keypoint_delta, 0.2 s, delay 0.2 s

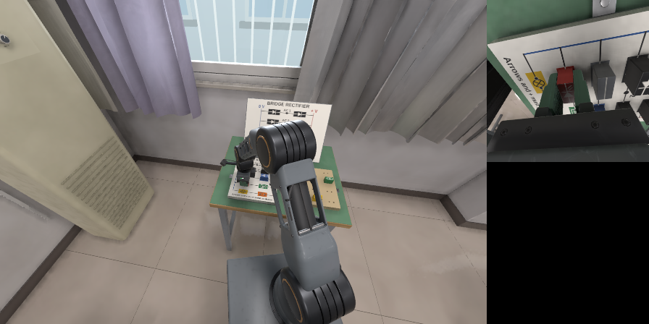R 5 666 495, 0 100 0, 17 0 99, 18. Base. Camera 1529, 0 73 68, 100 0 0

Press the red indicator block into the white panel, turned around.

R500500500497500485502500515 B500500500
